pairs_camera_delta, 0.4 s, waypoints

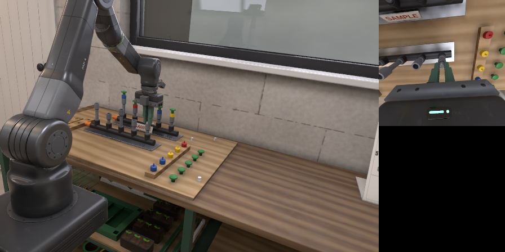R -176 -22 1131, -10 94 33, 90 22 -36, 12. Base. Camera 508, 10 -94 -34

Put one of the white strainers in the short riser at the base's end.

position x=+0 y=+0 z=+0 rotation rx=+0.4 ry=-0.2 rz=-0.2 grip=+15 | base forward=+1 left=+0 turn_left=+0.0
